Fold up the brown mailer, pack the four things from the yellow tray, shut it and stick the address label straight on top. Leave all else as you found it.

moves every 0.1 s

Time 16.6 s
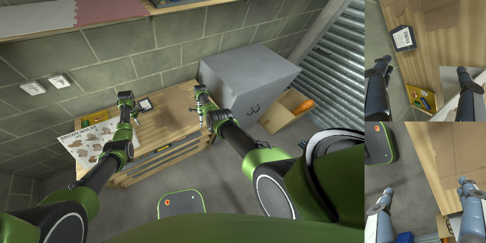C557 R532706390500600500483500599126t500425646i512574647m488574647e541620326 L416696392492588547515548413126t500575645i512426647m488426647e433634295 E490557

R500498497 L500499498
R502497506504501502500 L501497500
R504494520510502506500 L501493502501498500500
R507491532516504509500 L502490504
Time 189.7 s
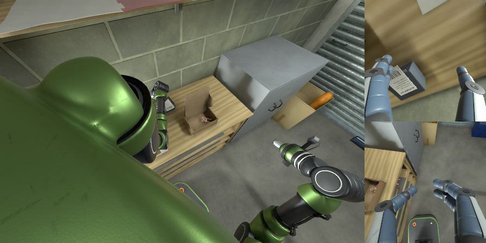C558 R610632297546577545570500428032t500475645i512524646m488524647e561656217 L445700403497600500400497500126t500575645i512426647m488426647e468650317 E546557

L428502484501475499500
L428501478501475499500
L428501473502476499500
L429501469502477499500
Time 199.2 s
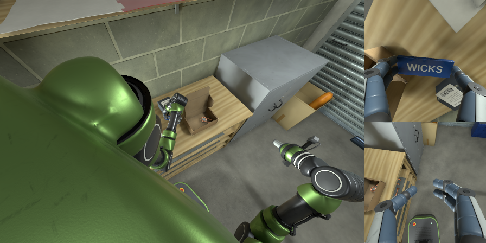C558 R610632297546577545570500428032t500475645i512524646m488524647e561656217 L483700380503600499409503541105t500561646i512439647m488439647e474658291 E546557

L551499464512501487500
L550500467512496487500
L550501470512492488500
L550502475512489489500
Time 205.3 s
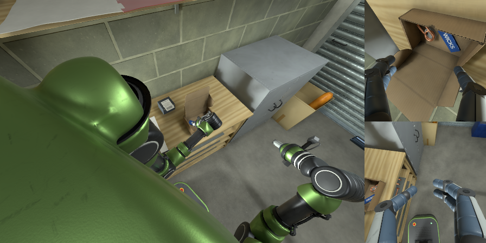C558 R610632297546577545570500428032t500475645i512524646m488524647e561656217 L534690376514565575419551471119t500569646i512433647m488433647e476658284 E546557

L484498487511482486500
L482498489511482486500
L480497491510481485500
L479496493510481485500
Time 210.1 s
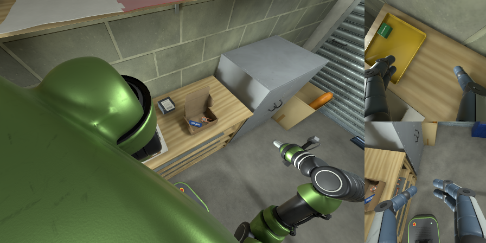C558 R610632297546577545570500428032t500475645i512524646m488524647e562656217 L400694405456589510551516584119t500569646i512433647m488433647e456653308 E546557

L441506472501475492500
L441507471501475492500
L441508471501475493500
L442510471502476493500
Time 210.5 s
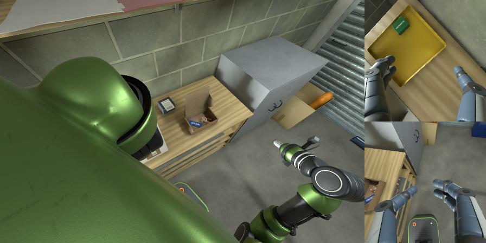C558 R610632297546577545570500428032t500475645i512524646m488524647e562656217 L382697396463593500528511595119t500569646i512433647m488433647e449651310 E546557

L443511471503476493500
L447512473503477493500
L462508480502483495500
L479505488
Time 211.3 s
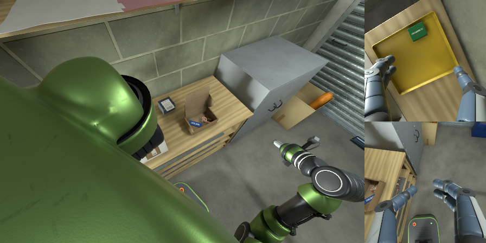C558 R610632297546577545570500428032t500475645i512524646m488524647e562656217 L366701388471595494505508600119t500569646i512433647m488433647e440648311 E546557

L485505491502493498500
L469511485503485495500
L457517480505479493500
L454520480506477493500
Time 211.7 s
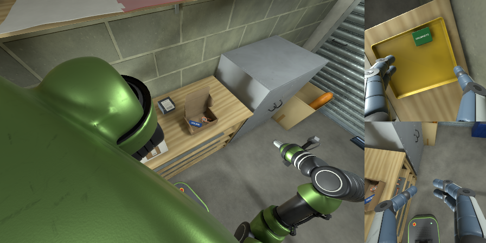C558 R610632297546577545570500428032t500475645i512524646m488524647e562656217 L357705384477597493490505599119t500569646i512433647m488433647e436646312 E546557

L456524481506476493500
L459525483507476493500
L461526485507476493500
L464526487507478494500
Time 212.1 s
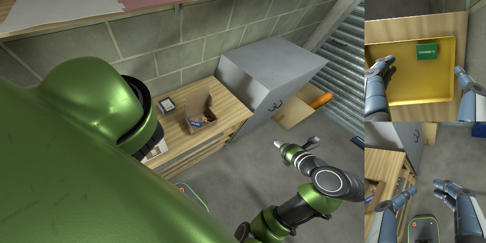C558 R610632297546577545570500428032t500475645i512524646m488524647e562656217 L344713379486599495465500594119t500569646i512433647m488433647e426640314 E546557

L474519490505484496500
hold
hold
L499500498501499500500
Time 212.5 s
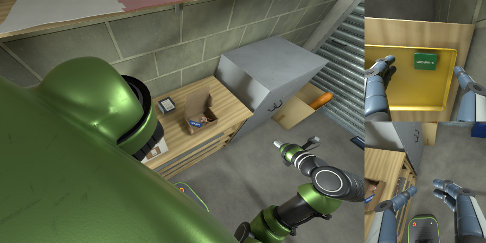C558 R610632297546577545570500428032t500475645i512524646m488524647e562656217 L340717378490599497455498589119t500569646i512433647m488433647e420634316 E546557

hold
hold
hold
Lt500492500i500508500m500508500
Lt500488500i500512500m500512500
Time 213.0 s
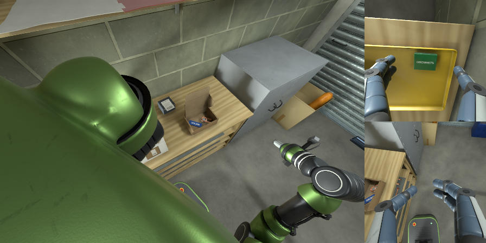C558 R610632297546577545570500428032t500475645i512524646m488524647e562656217 L339717378490599498455497589115t500567646i512435647m488434647e420634316 E546557

Lt500489500i500512500m500512500
Lt500489500i500512500m500512500
Lt500499500i500501500m500501500
Lt500493500i500505500m500505500
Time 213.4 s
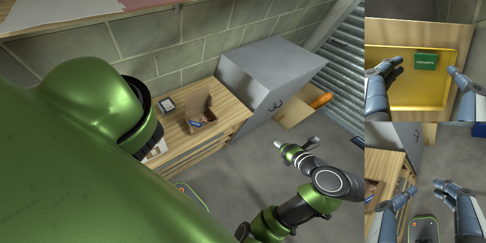C558 R610632297546577545570500428032t500475645i512524646m488524647e562656217 L339717378490599498455497589089t500554646i512448647m488448647e420634316 E546557

Lt500496500i500504500m500504500
hold
Lt500497500i500503500m500503500
Lt500490500i500508500m500508500
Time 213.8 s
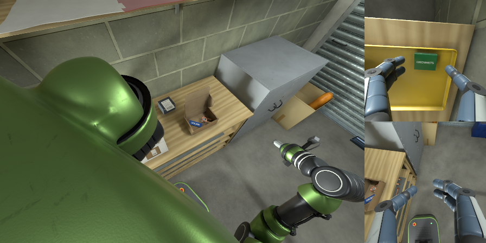C558 R610632297546577545570500428032t500475645i512524646m488524647e562656217 L339717378490599498455497589081t500550646i512452647m488452647e420634316 E546557

Lt500498500i500502500m500502500
Lt500502500i500499500m500499500
hold
hold
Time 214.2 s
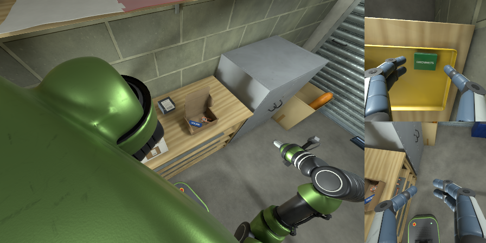C558 R610632297546577545570500428032t500475645i512524646m488524647e562656217 L339717378490599498455497589078t500548646i512453647m488453647e420634316 E546557

hold
Li500499500m500499500
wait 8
L500505499
L500517501
L500528501
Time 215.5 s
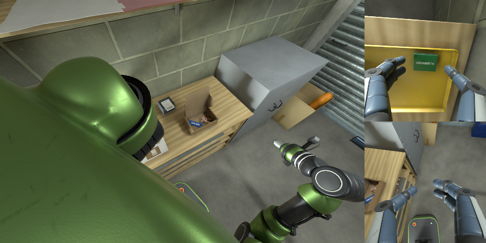C558 R610632297546577545570500428032t500475645i512524646m488524647e562656217 L339720378490599498455497589079t500549646i512452647m488452647e419633316 E546557

L500528501
L500520498500499500500e466451525
L501509497e476462518
hold
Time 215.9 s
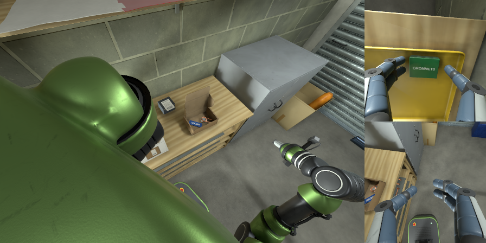C558 R610632297546577545570500428032t500475645i512524646m488524647e562656217 L339727378490599498454497589079t500549646i512452647m488452647e410620323 E546557

hold
hold
hold
hold
R500502499 L500501498e500502500
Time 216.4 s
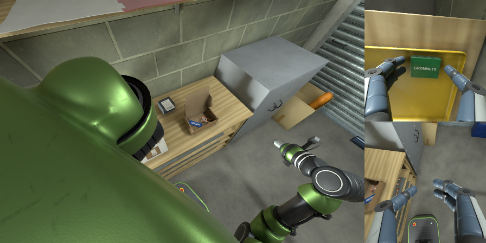C558 R610632297546577545570500428032t500475645i512524646m488524647e562656217 L339727378490599498454497589079t500549646i512452647m488452647e408618324 E546557

R500504498 L500503498e500504500
R500505498 L501503498e500505500
Le500503500
hold
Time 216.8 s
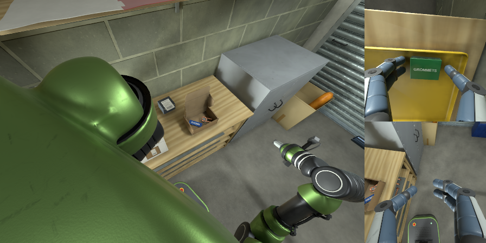C558 R610632297546577545570500428032t500475645i512524646m488524647e562656217 L339727378490599497454498589079t500549646i512452647m488452647e408618324 E546557

L501499498
hold
hold
hold
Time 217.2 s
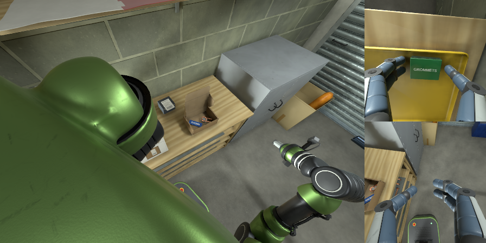C558 R610632297546577545570500428032t500475645i512524646m488524647e562656217 L339727378490599498454497589079t500549646i512452647m488452647e408619324 E546557

Lt500497500i500504500m500504500
Lt500496500i500505500m500505500
Li500505500m500505500
Lt500496500i500505500m500505500
Lt500496500i500505500m500505500
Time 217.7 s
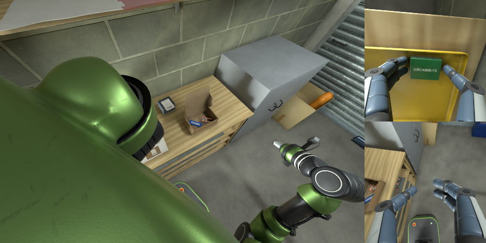C558 R610632297546577545570500428032t500475645i512524646m488524647e562656217 L339727378490599498454497589070t500545646i512458647m488458647e408619324 E546557

Lt500496500i500505500m500505500
Lt500496500i500505500m500505500
Lt500495500i500505500m500505500
Lt500495500i500505500m500505500
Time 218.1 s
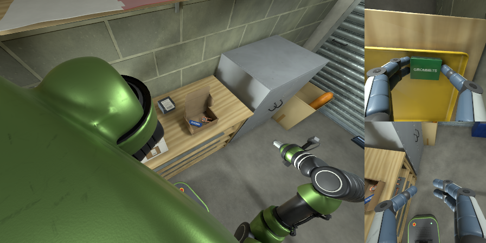C558 R610632297546577545570500428032t500475645i512524646m488524647e562656217 L339727378490599498454497589059t500540646i512463647m488463647e408619324 E546557

Lt500495500i500505500m500505500
Lt500497499i500502499m500502499
Lt500490498i500507499m500507499
Lt500484497i500511498m500511498
Lt500483497i500513498m500513498
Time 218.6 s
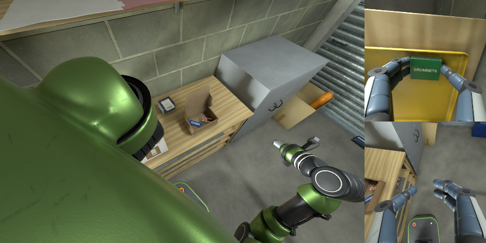C558 R610632297546577545570500428032t500475645i512524646m488524647e562656217 L339727378490599498454498589055t500537645i512465647m488465646e408619324 E546557

Lt500483496i500515497m500514497
Lm500515497
hold
Lt500484497
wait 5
L500497500e509515494
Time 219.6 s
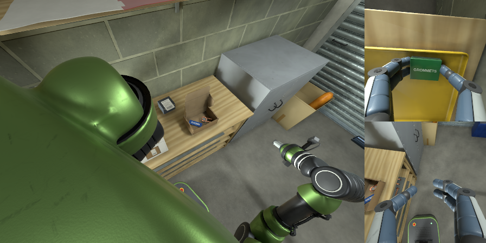C558 R610632297546577545570500428032t500475645i512524646m488524647e562656217 L339727378490599498454497589054t500536645i512465646m488465646e408619324 E546557

L500494500e519529487
L501485499e529542480
L501477497
L502478497
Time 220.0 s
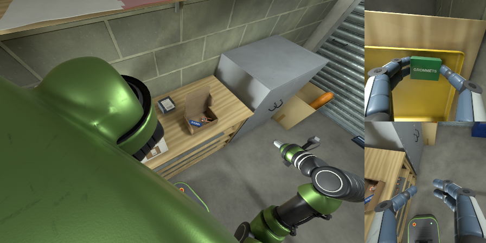C558 R610632297546577545570499428032t500475645i512524646m488524647e562656217 L339724378490599498454498589054t500536645i512465646m488465646e415629319 E546557

hold
hold
hold
hold
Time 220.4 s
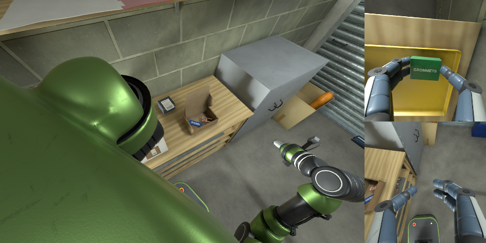C558 R610632297546577545570500428032t500475645i512524646m488524647e562656217 L339721378490599498454498589054t500536645i512465646m488465646e418632317 E546557

hold
L515487502496507501500
L530475506493513501500
L546465512489519502500
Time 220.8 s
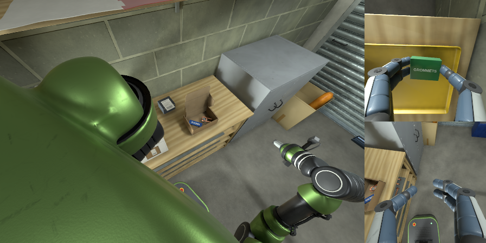C558 R610632297546577545570499428032t500475645i512524646m488524647e562656217 L343718379489599495459500591054t500536645i512465646m488465646e422636316 E546557

L554462516488521502500
L560464521488521503500
L563468525489521503500
L566473529491520504500
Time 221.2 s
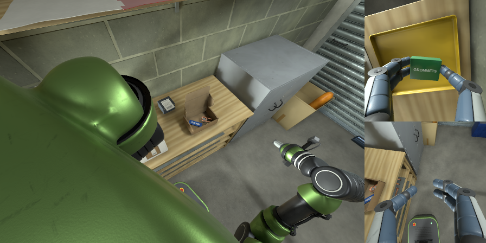C558 R610632297546577545570500428032t500475645i512524646m488524647e562656217 L360707385484598486480511597054t500536645i512465646m488465646e434643315 E546557

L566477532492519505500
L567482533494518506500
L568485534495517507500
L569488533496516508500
